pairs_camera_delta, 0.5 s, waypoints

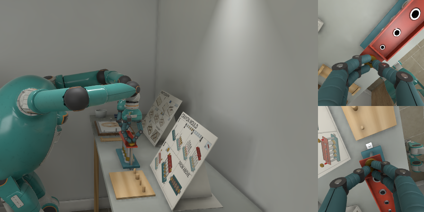R -125 153 1463, -2 98 21, -100 -3 2, 1, tips 0 -10 145, 12 8 146, -12 8 146. L -184 109 1671, -3 99 17, -58 12 -81, 2, tips 0 11 145, 12 -8 146, -12 -9 146. Camera 1392, 4 -98 -19

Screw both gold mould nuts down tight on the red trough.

R: position x=-1 y=+14 z=-2 rotation rx=-2.2 ry=+64.8 rz=+14.2 grip=+6 thumb thumb_x=+0 thumb_y=-4 thumb_z=+2 index index_x=+0 index_y=+2 index_z=+1 middle middle_x=+0 middle_y=+1 middle_z=+1 | L: position x=+1 y=+15 z=+7 rotation rx=-1.3 ry=+65.0 rz=+12.0 grip=+12 thumb thumb_x=+0 thumb_y=+5 thumb_z=+3 index index_x=+0 index_y=-6 index_z=+3 middle middle_x=+0 middle_y=-6 middle_z=+3
